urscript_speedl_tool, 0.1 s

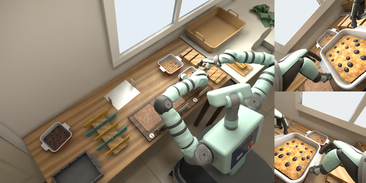R 417 1114 871, -35 89 -29, -64 -1 76, 30, tips 13 8 105, 12 64 105, 5 38 53. L 291 1111 762, 3 100 3, 65 0 -76, 29, tips 16 -9 105, 17 -65 106, 5 -37 53. Base. Camera 1217, 0 85 53, 100 0 0

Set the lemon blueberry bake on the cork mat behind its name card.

speedl(in_tool([-0.033, -0.020, 0.044, 0.00, 0.00, 0.00]), a=5) # right
rq_move(207) # right
set_thumb([0.000, 0.000, 0.000]) # right
set_index([0.000, 0.000, 0.000]) # right
set_middle([0.000, 0.000, 0.000]) # right
speedl(in_tool([0.002, 0.013, 0.051, 0.00, 0.00, 0.00]), a=5) # left
rq_move(211) # left
set_thumb([0.000, 0.000, 0.000]) # left
set_index([0.000, 0.000, 0.000]) # left
set_middle([0.000, 0.000, 0.000]) # left
set_base([0.000, 0.000, 0.00])
